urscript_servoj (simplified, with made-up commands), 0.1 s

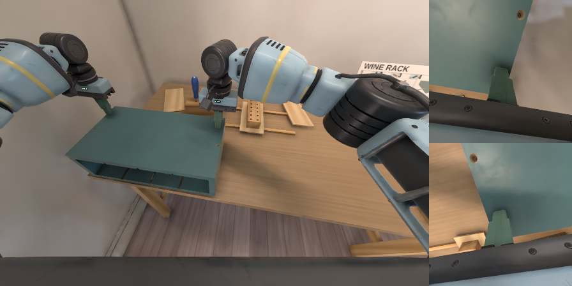R joints 122 7 -86 67 90 -94 70, 585 -12 148, -1 0 -100, 17 99 0, 0. L joints 117 39 -75 53 80 -99 2, 653 404 149, 0 0 -100, 18 98 0, 0. Torso joints 354. Base. Head 0 50. Camera 210 0 490, 64 0 -77, 0 -100 0
right: servoj([2.1288, 0.1244, -1.5030, 1.1731, 1.5689, -1.6453, 1.2228])
right: rq_move(255)
left: servoj([2.0506, 0.6883, -1.3118, 0.9269, 1.3983, -1.7208, 0.0416])
left: rq_move(255)
set_torso([0.354])
set_base([0.000, 0.000, 0.0000])
set_head([0.0009, 0.8726])

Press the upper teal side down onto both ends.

right: servoj([2.1448, 0.1532, -1.5078, 1.2750, 1.5931, -1.6455, 1.2973])
left: servoj([2.0482, 0.7607, -1.2968, 1.0567, 1.4164, -1.7508, 0.0975])
set_torso([0.356])
set_base([0.000, 0.000, 0.0001])
